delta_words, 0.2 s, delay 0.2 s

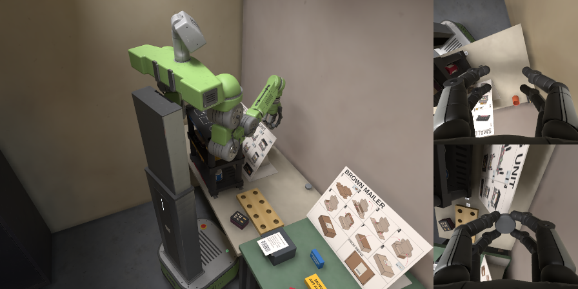R 283 958 1379, 1 100 0, 77 0 64, 16, tips 19 -16 146, 18 16 146, -18 15 146, -18 -16 146. L -233 931 1777, 0 100 0, -5 0 100, 55, tips 18 36 147, 18 -35 147, -18 -35 146, -18 36 147. Base. Camera 2022, -2 62 78, 100 3 0

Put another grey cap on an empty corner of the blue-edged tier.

R left 81 up 39 away 52 ccw 1 close 15t499506498i502489496m502490496r502512496 L right 0 open 1t500500500i500500500m500500500r500500500 B500500500
